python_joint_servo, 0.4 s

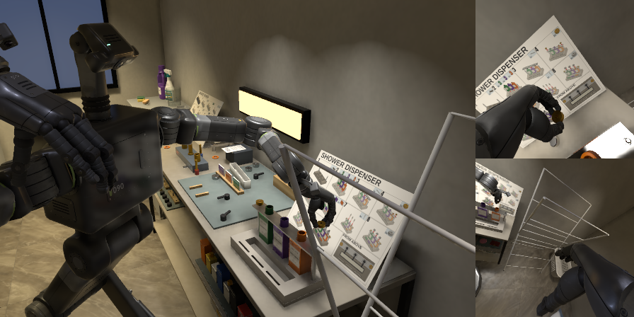R joints 107 67 -39 103 -75 115 -162, 321 -342 549, 0 0 -100, 89 45 0, 96, tips 15 -12 123, 21 106 124, 4 106 125, -13 107 122, -28 104 102. L joints 72 53 -78 107 40 -96 101, 503 316 157, 3 0 -100, -64 -76 -2, 20, tips 15 -29 124, 24 -63 126, 6 -63 125, -10 -43 56, -22 -42 51. Torso joints 306. Base. Camera 713 -606 736, -43 82 -37, 89 46 -2
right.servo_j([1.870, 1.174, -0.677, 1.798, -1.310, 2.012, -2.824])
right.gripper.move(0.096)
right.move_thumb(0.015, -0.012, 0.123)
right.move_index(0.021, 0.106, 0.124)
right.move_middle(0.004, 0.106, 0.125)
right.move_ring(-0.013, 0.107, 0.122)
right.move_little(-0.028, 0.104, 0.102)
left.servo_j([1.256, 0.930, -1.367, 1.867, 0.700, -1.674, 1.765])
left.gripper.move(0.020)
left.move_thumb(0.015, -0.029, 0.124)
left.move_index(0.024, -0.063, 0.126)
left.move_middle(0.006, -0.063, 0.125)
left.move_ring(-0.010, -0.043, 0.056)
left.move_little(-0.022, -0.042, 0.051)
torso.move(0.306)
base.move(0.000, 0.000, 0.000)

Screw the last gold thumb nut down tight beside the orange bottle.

right.servo_j([1.868, 1.176, -0.677, 1.800, -1.310, 2.010, -2.825])
left.servo_j([1.306, 0.729, -1.374, 1.842, 0.705, -1.786, 1.817])
left.gripper.move(0.004)
left.move_thumb(0.016, -0.037, 0.122)
left.move_index(0.023, -0.057, 0.124)
left.move_middle(0.006, -0.061, 0.124)
left.move_little(-0.021, -0.042, 0.051)
